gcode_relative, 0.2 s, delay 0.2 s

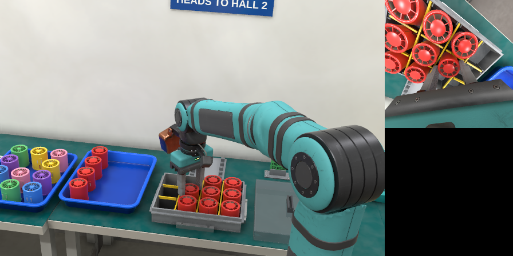R 556 110 62, 1 0 -100, -44 90 0, 49. Camera -534 341 806, 87 -18 -45, -18 -98 4

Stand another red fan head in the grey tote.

G91 G1 X0.3 Y0.4 Z5.8 A0.0 B0.0 C0.0 S59.9
